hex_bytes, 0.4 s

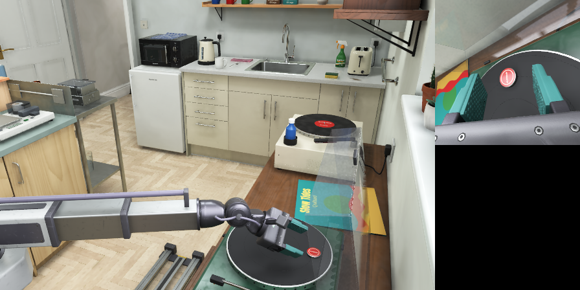R 206 629 743, 89 44 -11, -33 46 -82, 60. Base. Camera 803, -1 42 91, 100 2 0

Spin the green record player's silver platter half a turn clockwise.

7B581981A7F577C7785C9800800800
